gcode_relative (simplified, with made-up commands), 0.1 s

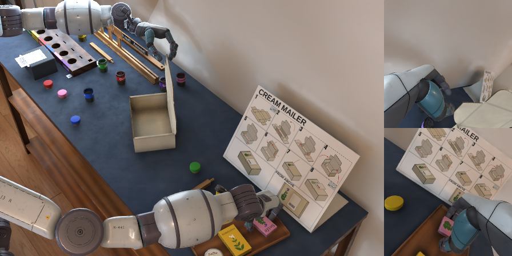R 948 -434 25, -1 1 -100, 94 35 0, 60, tips 22 18 153, 30 98 154, 5 98 154. L 873 303 180, 0 -88 -47, -100 0 0, 24, tips 21 -36 153, 29 -80 154, 6 -80 154. Base. Camera 454 -1179 1324, 24 66 -71, 94 -34 0

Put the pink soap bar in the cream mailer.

T1 G91 G1 X0.2 Y0.2 Z-1.5 A0.0 B0.0 C0.0 S48.1
T1 M100 (thumb) 0.0 1.5 0.0
T1 M100 (index) 0.0 -2.0 0.0
T1 M100 (middle) 0.0 -2.0 0.0
T2 G91 G1 X0.0 Y0.0 Z0.0 A0.0 B0.0 C0.0 S24.4
